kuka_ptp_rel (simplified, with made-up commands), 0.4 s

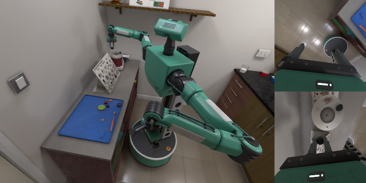R joints 85 110 -77 87 -89 99 -101, 280 -792 303, 0 0 -100, -98 20 0, 23. L joints 6 88 10 126 98 -104 37, 389 448 314, 0 0 -100, 0 -100 0, 110. Torso joints 660. Base. Camera 598 732 900, -32 -71 -63, -93 36 7

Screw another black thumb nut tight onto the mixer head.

R: PTP_REL {A1 -1.27, A2 -3.72, A3 -5.86, A4 -18.16, A5 0.18, A6 -6.88, A7 -15.83}
R: GRIP(0.0)
L: PTP_REL {A1 -0.05, A2 -0.28, A3 0.06, A4 0.01, A5 -0.21, A6 -0.17, A7 -0.01}
SET_torso({t1 0.8})
